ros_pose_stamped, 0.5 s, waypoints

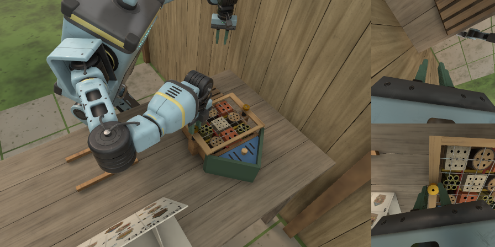R 420 -251 955, 1 0 -100, 52 85 0, 25. L 443 267 1001, 1 1 -100, -100 -8 -1, 26. Base. Camera 490 -797 1651, -12 62 -77, 98 22 2
right_pose: {position: {x: 0.4196, y: -0.2512, z: 0.9554}, orientation: {x: 0.270, y: 0.963, z: -0.001, w: 0.003}}
right_gripper: {position: 0.0254}
left_pose: {position: {x: 0.4431, y: 0.2666, z: 1.0011}, orientation: {x: -0.734, y: 0.679, z: -0.002, w: 0.006}}
left_gripper: {position: 0.0264}
base: {forward: 0.0000, left: 0.0000, turn_left: 0.000}

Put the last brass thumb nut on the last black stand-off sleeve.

right_pose: {position: {x: 0.4197, y: -0.2512, z: 0.9473}, orientation: {x: 0.270, y: 0.963, z: -0.001, w: 0.003}}
right_gripper: {position: 0.0175}
left_pose: {position: {x: 0.4431, y: 0.2667, z: 1.0011}, orientation: {x: -0.734, y: 0.679, z: -0.002, w: 0.006}}
base: {forward: 0.0000, left: 0.0001, turn_left: 0.000}
